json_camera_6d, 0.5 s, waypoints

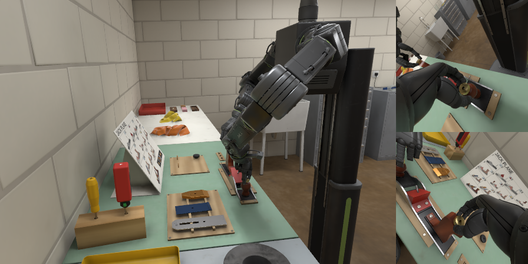R 146 49 1191, 5 96 27, -91 16 -39, 19, tips 13 24 104, 20 55 105, 5 56 105, -9 36 47, -18 35 43. L 177 174 968, 2 97 25, -39 24 -89, 31, tips 13 -18 104, 20 -61 105, 5 -61 105, -8 -34 56, -18 -33 50. Base. Camera 1357, -3 -96 -27
{"right": {"position": [0.146, 0.049, 1.191], "rotation": [0.415, 0.230, -0.880, -0.909, 0.157, -0.387], "gripper": 0.019, "thumb": [0.013, 0.024, 0.104], "index": [0.020, 0.055, 0.105], "middle": [0.005, 0.056, 0.105], "ring": [-0.009, 0.036, 0.047], "little": [-0.018, 0.035, 0.043]}, "left": {"position": [0.177, 0.174, 0.968], "rotation": [0.918, 0.076, -0.388, -0.395, 0.236, -0.888], "gripper": 0.031, "thumb": [0.013, -0.018, 0.104], "index": [0.020, -0.061, 0.105], "middle": [0.005, -0.061, 0.105], "ring": [-0.008, -0.034, 0.056], "little": [-0.018, -0.033, 0.050]}, "base": [0.000, 0.000, 0.000]}

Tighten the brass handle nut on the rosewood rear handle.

{"right": {"position": [0.146, 0.048, 1.189], "rotation": [0.144, 0.264, -0.954, -0.989, 0.074, -0.129], "gripper": 0.003, "thumb": [0.016, 0.038, 0.100], "index": [0.019, 0.049, 0.103], "middle": [0.005, 0.049, 0.103], "ring": [-0.009, 0.036, 0.047], "little": [-0.018, 0.035, 0.043]}, "left": {"position": [0.179, 0.172, 0.970], "rotation": [0.794, -0.184, 0.579, 0.606, 0.189, -0.772], "gripper": 0.031, "thumb": [0.013, -0.018, 0.104], "index": [0.020, -0.061, 0.105], "middle": [0.005, -0.061, 0.105], "ring": [-0.008, -0.034, 0.055], "little": [-0.017, -0.033, 0.050]}, "base": [0.000, 0.000, 0.000]}
